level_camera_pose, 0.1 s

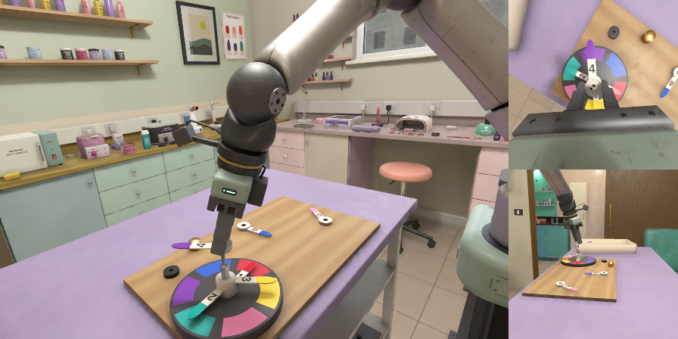R -65 227 377, -30 95 3, 10 0 100, 28. Camera 351, -2 30 95, 100 6 0
R484557344470595503510500600028

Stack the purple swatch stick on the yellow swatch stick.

R484558345470595503510500600019
